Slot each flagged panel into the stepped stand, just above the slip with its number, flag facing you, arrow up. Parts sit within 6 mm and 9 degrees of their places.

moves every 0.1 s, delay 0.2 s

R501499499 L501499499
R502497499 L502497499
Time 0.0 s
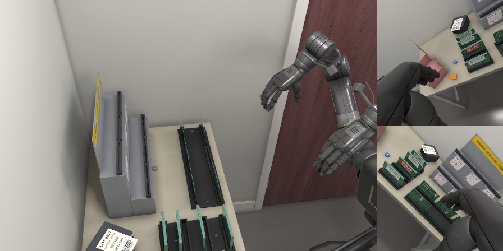C542 R582695493500600500406500465096t515488623i521606624m504606625r487607622l472604602e644694548 L603689422500600500594500535096t515512623i521394624m504394625r487393622l472396602e654672363

R503493500e502495501 L503493500e499496502
R503487500500500501500e505488502 L504487500500500501500e499491502
R504481500e507480503 L504481500e500484502
R504477500e507474503 L504478500e502480502
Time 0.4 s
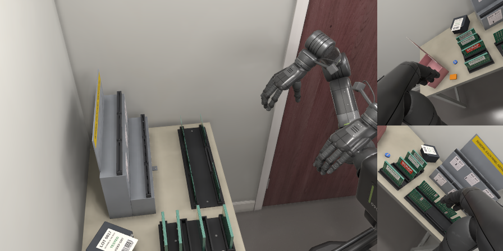C542 R582693493500600500406500465096t515488623i521606624m504606625r487607622l472604602e644694548 L604687422500600500594500535096t515512623i521394624m504394625r487393622l472396602e654672364

R503473500e507470502 L503474500e503477504
R501470499e507468500 L502471500e504476506
R500469499e507468499 L500470499e504476506
R500473499e506471500 L500473499e504477505
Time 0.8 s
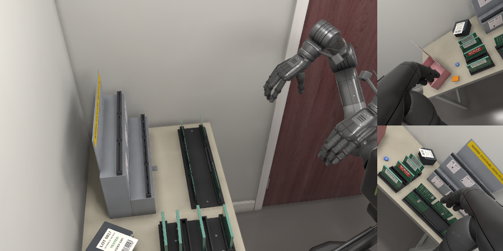C542 R583684493499600500406499465096t515488623i521606624m504606625r487607622l472604602e647684548 L605678423499600500594501535096t515512623i521394624m504394625r487393622l472396602e655665364

R500475499e506473501 L500475498e504477504
R500478499e505475502 L500478498e504478502
R500477498e505474502 L500478498e504478502
R500477498e505474501 L500477499e504478503
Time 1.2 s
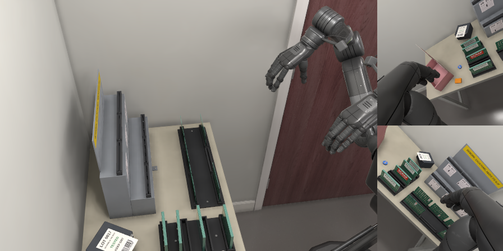C542 R583673493499600500406499465096t515488623i521606624m504606625r487607622l472604602e650671548 L605667423500600500594501535096t515512623i521394624m504394625r487393622l472396602e657655366

R500476498e504474501 L500477499e503478503
R500476499e504475501 L500477499e503478503
R500477499e503475501 L499478498e503478502
R499477499e503475501 L499477498e503478503
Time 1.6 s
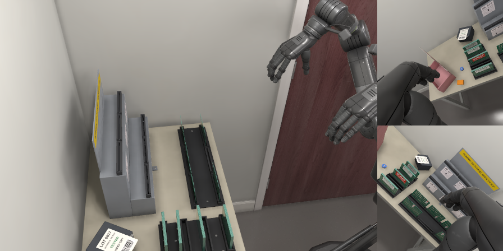C542 R583665493499600500406499465096t515488623i521606624m504606625r487607622l472604602e652661548 L605659423500600500594500535096t515512623i521394624m504394625r487393622l472396602e659647367

R499478498e502476501 L499478498e502479502
R499477498e502475501 L499478498e502479503
R499477498e502475500 L499477498e502478503
R499477498e502475500 L499477498e502478503
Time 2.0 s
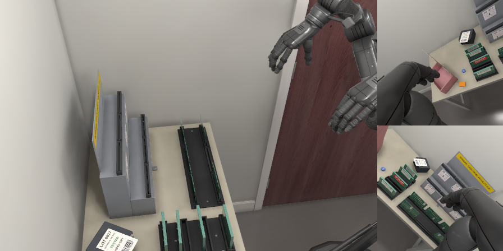C542 R583656493500600500406500465096t515488623i521606624m504606625r487607622l472604602e653650548 L605650423499600500594501535096t515512623i521394624m504394625r487393622l472396602e660638367

R499478498e501476501 L500478498e501479503
R500477498e501476500 L499478498e500479503
R499478498e501477501 L499479498e500479502
R499478498e500477501 L499478498e500478502
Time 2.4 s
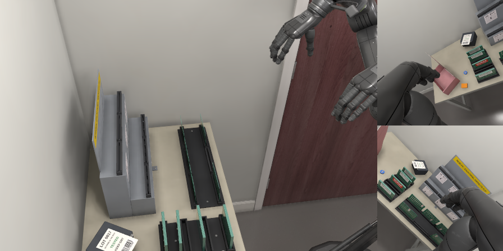C542 R582647493499600500406499465096t515488623i521606624m504606625r487607622l472604602e653641548 L604641422499600500594501535096t515512623i521394624m504394625r487393622l472396602e661630368

R499478499e500477501 L500478498e500478502
R500478498e500477501 L499478498e499479502
R500481498e499479502 L499481499e499480501
R500485498e499483503 L500485499e498482499
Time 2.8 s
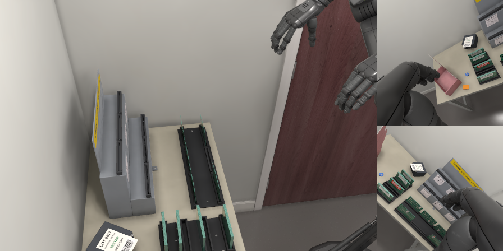C542 R582639493499600500406499465096t515488623i521606624m504606625r487607622l472604602e654631548 L604633422500600500594501535096t515512623i521394624m504394625r487393622l472396602e661621368

R499490499500500499500e498489502 L500491498e498489499
hold
hold
hold
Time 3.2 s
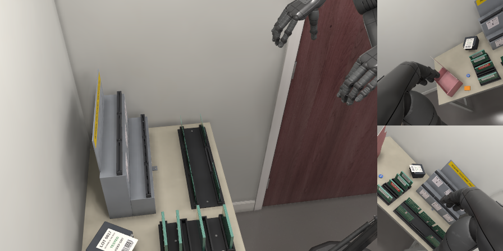C542 R582634493500600500406500465096t515488623i521606624m504606625r487607622l472604602e654624548 L604628422499600500594501535096t515512623i521394624m504394625r487393622l472396602e660614368

hold
hold
hold
hold
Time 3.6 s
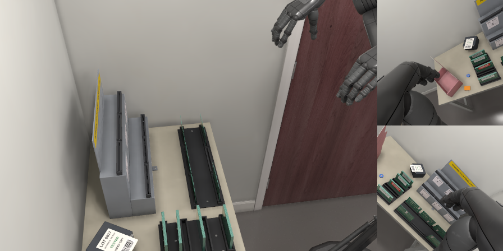C542 R582634493500600500406500465096t515488623i521606624m504606625r487607622l472604602e653624548 L604628422499600500594501535096t515512623i521394624m504394625r487393622l472396602e660615367

Ri501500500r500489501l500498501
Ri502500500m501500500r500458494l502476507
Ri502500500m502500500r502437467l506446496
Rm502500500r503449447l507439468
Rr502476457l505461455
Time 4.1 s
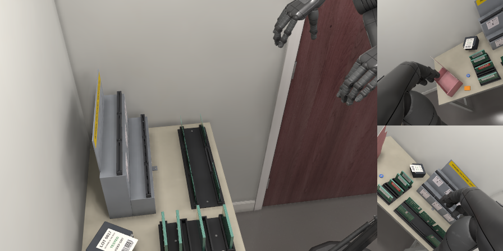C542 R582634493500600500406500465096t515488623i522605624m504606625r487577620l473589608e653624548 L604628422499600500594501535096t515512623i521394624m504394625r487393622l472396602e660615368

Rl501489465
Rl500501484
Ri501498501r500501495
R499502503500499502500t500506501i500491501m500494500l501500497
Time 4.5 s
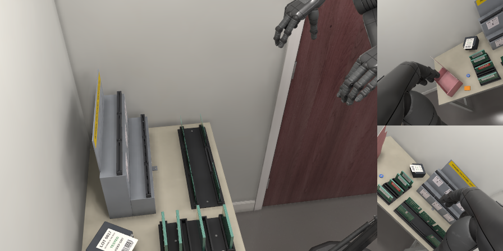C542 R582634493500600500406500465096t515488623i523606624m506606625r490539571l478538564e653624548 L604628422499600500594501535096t515512623i521394624m504394625r487393622l472396602e660615368

R496507510500496503500t500511501i500486501m500488500
R491516521500493506500t500511501i500488500m500488500
R486523531500491508500t500512500i500490500m500488500l500500499 L500499500500500499500
R481533537502489512500t500513500i500489500m500488500
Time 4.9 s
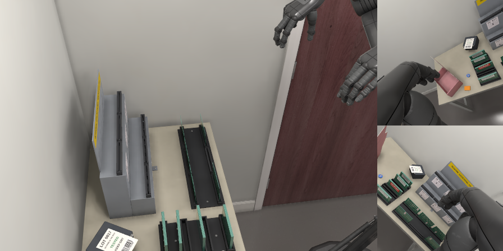C542 R581636495498600500407498462085t515496624i523594626m506598625r490540567l479539560e653626550 L604628422499600500594501535096t515512623i521394624m504394625r487393622l472396602e660615368

R478539537504486515500t500513500i500489500m500488500
R473545528508483520500t500513500i500489500m500488500
R469545515511481524500t500511500i500488500m500488500
R469544502513483528500t500510500i500488500m500488500e462606495
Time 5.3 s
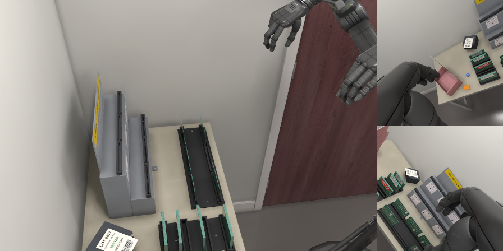C542 R572649510480598501417484447056t515511624i523580626m506583625r490540566l479539560e650647561 L604628423500600500594500535096t515512623i521394624m504394625r487393622l472396602e660615368

R473542496512488531500t500509500i500494500m500488500e469611483
R477543499509495532500t500509500i500494500m500495500e486611474
R484549509505505527500t500503500m500496500e506606467
R490556517500514521500t500503500e522599462
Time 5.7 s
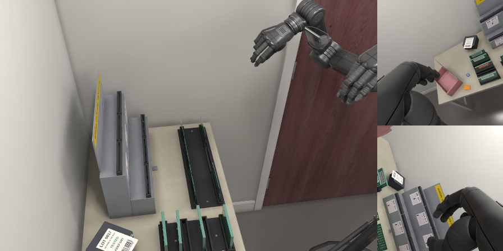C542 R559666512444582508440465428030t515523624i523569626m506568626r490540566l479539560e637687561 L603628422500600500594500535096t515512623i521394624m504394625r487393622l472396602e660614368

R496562517495518512500t500503499i500497499m500497499r500500499e532584461
R498563510492518505500t501510497i500495498m500494498r500500497l500500498e534566462
R498563500490517499500t500502500i500499500m500499500r500501500l501500500e530552461
R498562491488516494500t500499501i500502501m500501501r500500501l500500501e523541461
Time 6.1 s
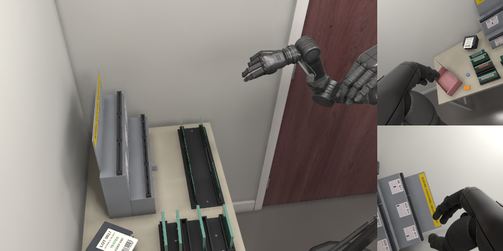C542 R555688518427566518439449439021t515528624i523564625m506565625r490540566l479539559e643725548 L603628422500600500594500535096t515512623i521394624m504394625r487393622l472396602e660615368

R498561482486514488500e512532462
R499557475485513483500e500524465 L500500498
R500551467484513477500e484515467
R503546463483514472500e473507468
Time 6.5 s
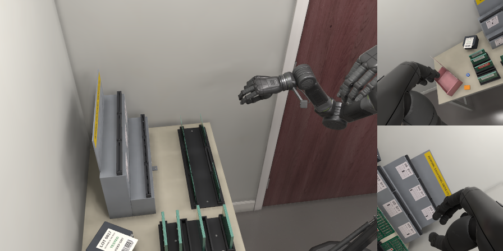C542 R555712515439576520423448462021t515529624i523565626m506565625r490540566l478539560e653742533 L604628422500600500594500535096t515512623i521394624m504394625r487393622l472396602e660614368

R507535462484513469500
R510526464486511469500
R511516470489508474500
R510509477492505481500
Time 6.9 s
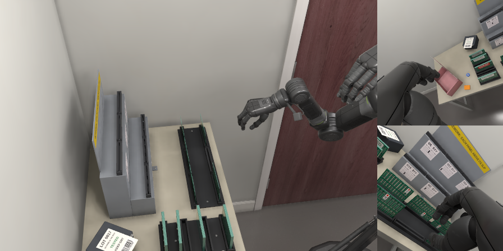C542 R558730500474596508404475487021t515529624i523565626m506565625r490540566l478539560e644747520 L604628422500600500594500535096t515512623i521394624m504394625r487393622l472396602e660614368

R507503487496502489500
hold
hold
hold
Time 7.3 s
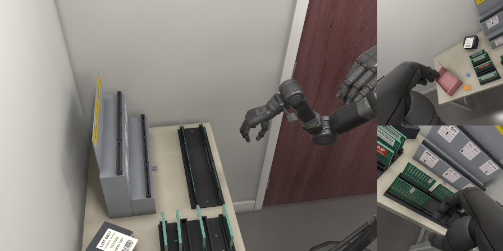C542 R561734492497600500400497495021t515529624i523565626m506565625r490540566l478539560e635745513 L603628422500600500594500535096t515512623i521394624m504394625r487393622l472396602e660614368

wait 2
R501498499
hold
R502497499
hold
R501498499
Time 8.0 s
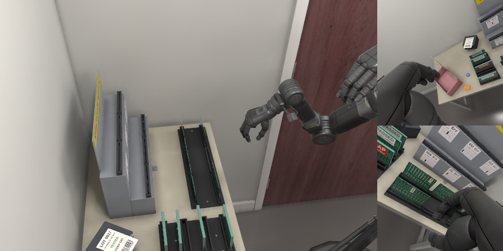C542 R561734492497600500400497494021t515529624i523565626m506565625r490540566l478539560e634744513 L603628422500600500594500535096t515512623i521394624m504394625r487393622l472396602e660614368

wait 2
R501499499 B502497501
B509490502
B518480505
L496500502500500500500 B527470507
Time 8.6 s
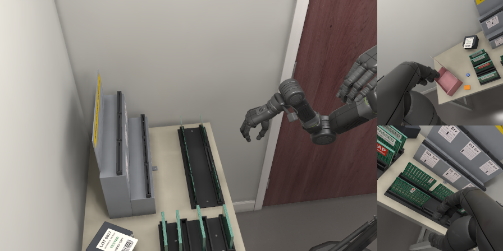C542 R561734492497600500400497494021t515529624i523565626m506565625r490540566l478539560e634744513 L603628422500600500594500535096t515512623i521394624m504394625r487393622l472396602e660614368

B534461509
L492502503 B539455510
B543451512
B545450512
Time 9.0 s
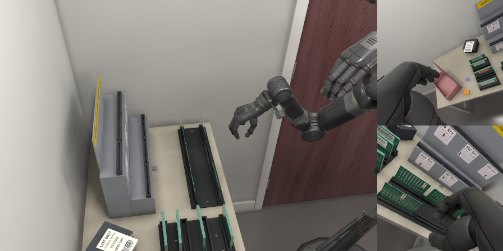C542 R548734496497600500400497492021t515529624i523565626m506565625r490540566l478539560e620744519 L592627427500600500593500537096t515512623i521394624m504394625r487393622l472396602e648615375

B544450512
B542453511
B537458510
B531465508
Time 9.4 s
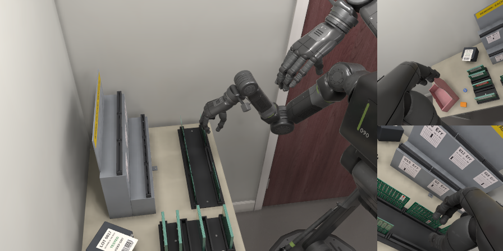C542 R521734505497600500401497489021t515529624i523565626m506565625r490540566l478539560e593744529 L567628437500600500592500540096t515512623i521394624m504394625r487393622l472396602e626614385

B523474506
B513485504
hold
hold
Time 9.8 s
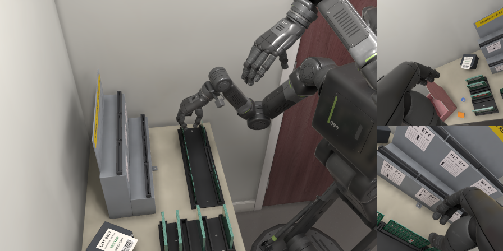C542 R501734510498600500401498487021t515529624i523565626m506565625r490540566l478539560e573744536 L548628443501600500591500542096t515512623i521394624m504394625r487393622l472396602e610614392

hold
hold
hold
hold
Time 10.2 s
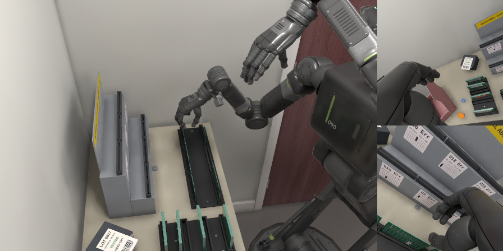C542 R502733509497600500401497486021t515529624i523565626m506565625r490540566l478539560e572744536 L550627443500600500591500542096t515512623i521394624m504394625r487393622l472396602e609614393

hold
hold
L504498497
hold
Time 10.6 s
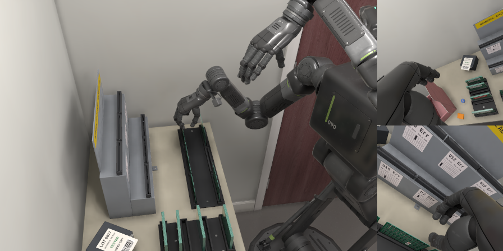C542 R500734510498600500401498486021t515529624i523565626m506565625r490540566l478539560e572744536 L547628444500600500591500542096t515512623i521394624m504394625r487393622l472396602e609614394

hold
R500506499
R499515498
R498528497
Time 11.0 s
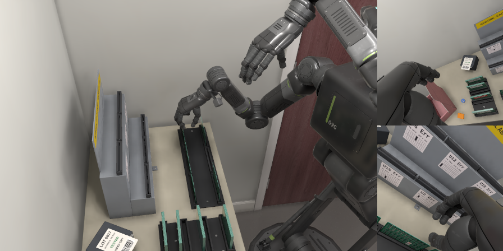C542 R501734510497600500401497486021t515529624i523565626m506565625r490540566l478539560e571744536 L548628443500600500591500542096t515512623i521394624m504394625r487393622l472396602e609614394

R498536496
R499542496
R499541497
R500533498
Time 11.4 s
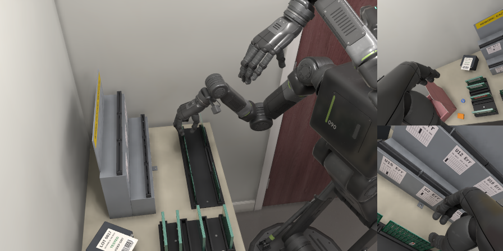C542 R500743509498600500401498486021t515529624i523565626m506565625r490540566l478539560e577748536 L548628444500600500591500542096t515512623i521394624m504394625r487393622l472396602e609614394

R500523499
R500511499
hold
hold
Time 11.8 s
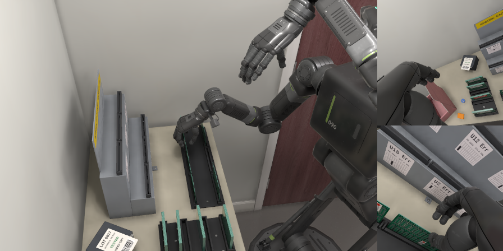C542 R499757509498600500401498486021t515529624i523565626m506565625r490540566l478539560e586751536 L548628444500600500591500542096t515512623i521394624m504394625r487393622l472396602e609614394

hold
R501505498
R501512498t500503500i500496500m500497500
R502519498t500503499i500498499m500498499
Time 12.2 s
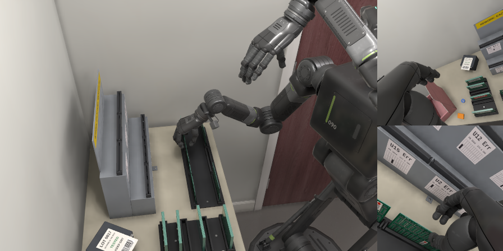C542 R499758508497600500401497486021t515529624i523565626m506565625r490540566l478539560e586751536 L548628444500600500591500542096t515512623i521394624m504394625r487393622l472396602e609614394

R503521499t500509498i500495499m500496499r500501498l501500498
R504521500t500501500i500499500m500499500r500501500l501500500
R504517500t500505499i500496499m500497499r500500499l501500499
R503509500t501509497i499494498m500495498r500500497l500500498
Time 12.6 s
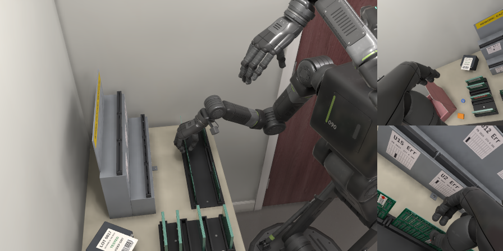C542 R500766508498600500401498486012t515534623i523561625m506562625r490540565l479539559e590752536 L548628444500600500591500542096t515512623i521394624m504394625r487393622l472396602e609614394

R502503499t500499500i500499500m501500500r500500501l500500501
Rt500502500i500499500m500499500r500500499l500500499
R500499499t499494503i501503502m500501502r500500502l500500502
Rt500500502i500498501m500497501l500500501
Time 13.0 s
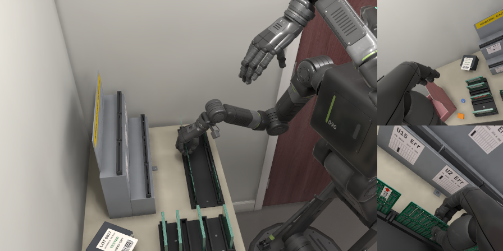C542 R501770508497600500401497486005t516538622i523558624m506559624r490540565l479539559e593753536 L548628444500600500591500542096t515512623i521394624m504394625r487393622l472396602e609614394

Rt500501501i500497501m500497501
Rt500505500i500494500m500495500
Rt500505500i500494500m500495500
Rt500505500i500495500m500495500
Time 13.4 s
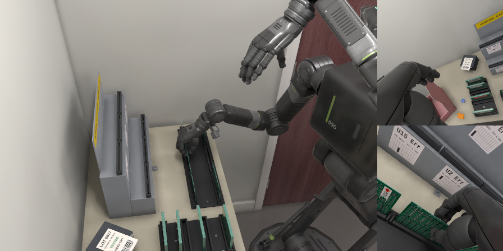C542 R500770508497600500401497486005t515537624i523556626m506557625r490540566l479539560e593753536 L548628444500600500591500542096t515512623i521394624m504394625r487393622l472396602e609614394

Rt500501499i500498499m500499499
Rt501507497i499496498m500498498r500500499l500500499
Rt501514494i498493496m499495496r500500497l501500497
Rt502519493i498494497m499494497
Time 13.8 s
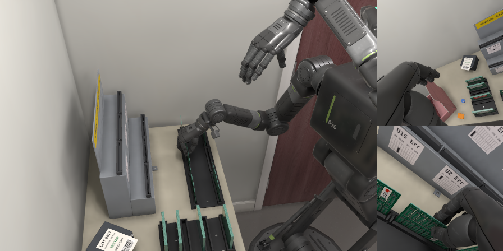C542 R500770508497600500401497486000t515539625i524552626m506553625r490540566l479539560e593753536 L548628444500600500591500542096t515512623i521394624m504394625r487393622l472396602e609614394

Rr500500497l501501497
Ri498492497m500494498r500500497l501501497
R501494499t502516494i498491496m500493497
R501485499r500500497l500500498
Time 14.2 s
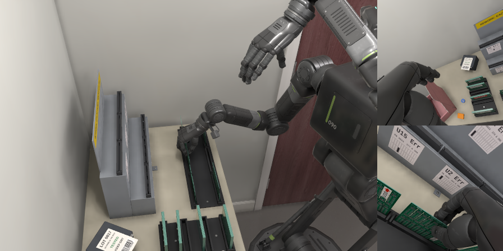C542 R500770508497600500401497486000t515541624i523552626m506552624r490540563l479540556e593753536 L548628444500600500591500542096t515512623i521394624m504394625r487393622l472396602e609614394

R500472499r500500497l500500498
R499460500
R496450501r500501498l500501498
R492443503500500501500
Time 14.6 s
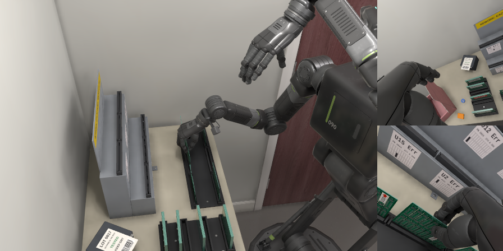C542 R500763508497600500401497486000t515541624i523552625m506552625r490540559l479540553e591753536 L548628444500600500591500542096t515512623i521394624m504394625r487393622l472396602e609614394

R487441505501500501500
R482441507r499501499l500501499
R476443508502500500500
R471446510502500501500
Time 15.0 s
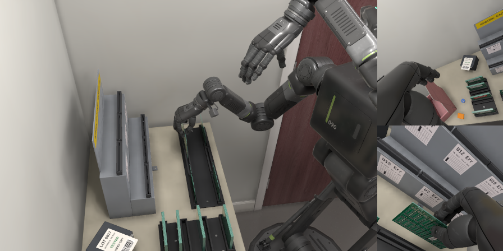C542 R497742510496600501401496486000t515541624i523552625m506552625r490541558l479541552e577747537 L548628444500600500591500542096t515512623i521394624m504394625r487393622l472396602e609614394

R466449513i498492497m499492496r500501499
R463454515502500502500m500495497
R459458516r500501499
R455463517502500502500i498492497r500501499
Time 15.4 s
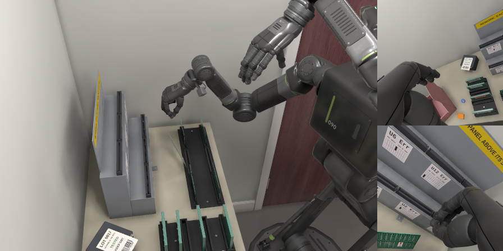C542 R484722515496600503401496486000t515544623i523551625m506550624r490542556l478542551e559735537 L548628443500600500591500542096t515512623i521394624m504394625r487393622l472396602e609614394

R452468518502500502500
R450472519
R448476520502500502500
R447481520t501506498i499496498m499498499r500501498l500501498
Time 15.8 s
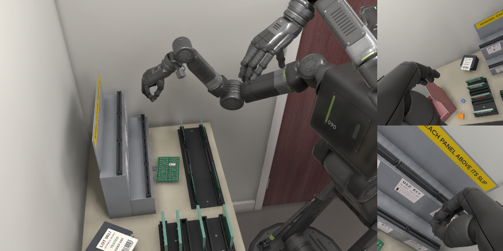C542 R466708522494600505401495486000t515544623i523551625m507551624r490543556l478542551e545719537 L548628443500600500591500542096t515512623i521394624m504394625r487393622l472396602e609614394

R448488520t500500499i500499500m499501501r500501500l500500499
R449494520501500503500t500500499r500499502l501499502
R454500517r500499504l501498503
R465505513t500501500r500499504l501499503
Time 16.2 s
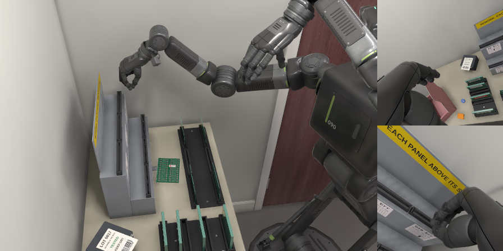C542 R445702530494600506401495486000t515543623i523551626m506551624r490544555l478542550e536701534 L548628443500600500591500542096t515512623i521394624m504394625r487393622l472396602e609614394

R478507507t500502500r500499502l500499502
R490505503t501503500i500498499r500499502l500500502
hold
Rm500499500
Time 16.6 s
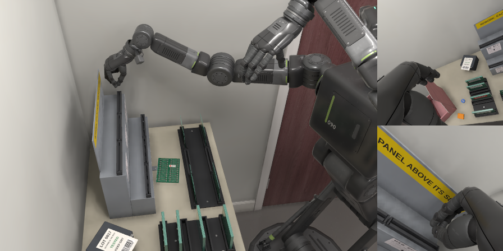C542 R432703535492599507401493486000t515542623i523551626m506552625r490542559l478540554e532685531 L548628443500600500591500542096t515512623i521394624m504394625r487393622l472396602e609614394

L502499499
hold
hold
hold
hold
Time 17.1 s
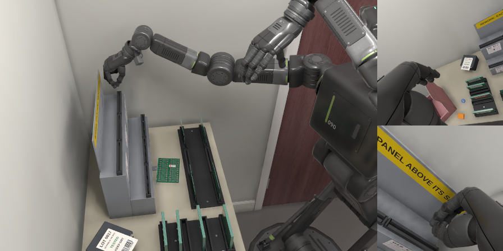C542 R432704535491599507401493486000t515542624i524551625m506551625r490541560l478540555e532684531 L548628443500600500591500542096t515512623i521394624m504394625r487393622l472396602e609614393

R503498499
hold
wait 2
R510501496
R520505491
